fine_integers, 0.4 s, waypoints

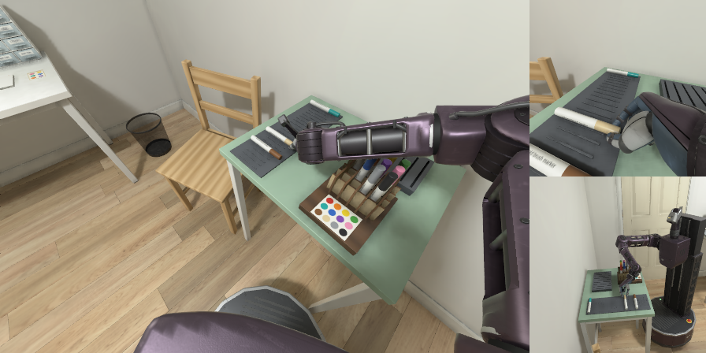R 556 55 17, 29 51 -81, 86 -50 0, 3, tips 13 28 104, 13 51 105, 6 36 56, -8 34 50, -18 33 45. Base. Camera 123 20 410, 59 17 -79, 28 -96 0
55579,5544,1737,-23636,-13537,-7648,329,1276,2773,10378,1311,5078,10478,568,3647,5640,-792,3390,5047,-1754,3261,4527,0,0,0

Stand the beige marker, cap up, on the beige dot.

54546,4568,6344,-24121,-14760,-6740,0,1388,4110,9906,1531,3797,10000,573,3757,5335,-890,3491,4729,-1752,3361,4373,11,21,1
